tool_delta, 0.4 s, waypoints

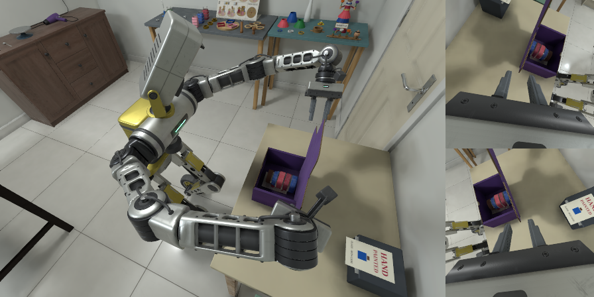R 170 497 202, 35 77 54, 83 0 -55, 34. L 319 497 551, -15 77 -62, -97 0 23, 34. Base. Camera 1502, -3 76 65, 100 5 0

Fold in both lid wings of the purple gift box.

R499503504500500500500 L501497505500500500500
